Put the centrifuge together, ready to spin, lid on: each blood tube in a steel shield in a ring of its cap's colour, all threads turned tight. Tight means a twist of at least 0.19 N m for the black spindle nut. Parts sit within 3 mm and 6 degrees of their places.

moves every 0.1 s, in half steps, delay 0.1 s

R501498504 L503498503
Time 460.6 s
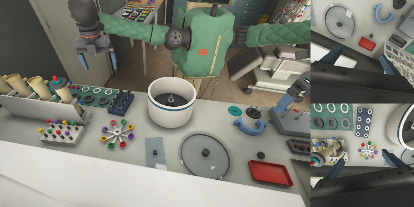C546 R448588384500600500600500505110e411570499 L610585315500600500600500505110e712548389

B499498500
R503496503 B498492500
B495484500
B493476500
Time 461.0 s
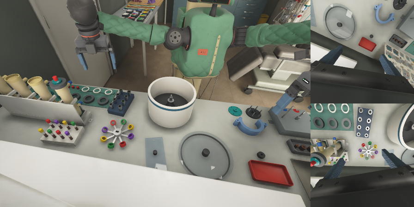C546 R446588384500600500600500505110e408571500 L608585316500600500600500505110e709548389

B490468500
B489463500
B487457501
B486452501
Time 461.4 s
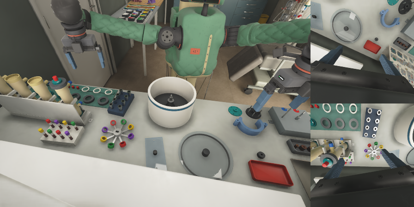C546 R432588388500600500600499505110e397571503 L594585319500600500600500505110e698548392

B484449500
B484447500
B484446500
B485449500
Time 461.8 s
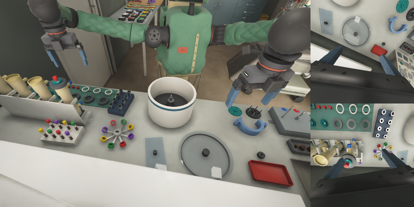C546 R411588393500600500600500505110e377571507 L574585324500600500600500505110e678548397

L506498500 B485451499
B486454500
B488460500
B489466500
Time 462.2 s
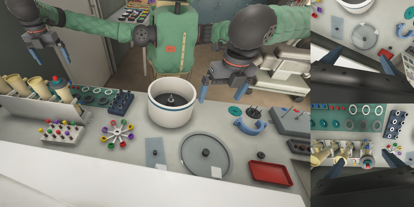C546 R389588398500600500600500505110e352570513 L552585330500600500600500505110e654549403

B492473500
B494481500
B497489500
hold
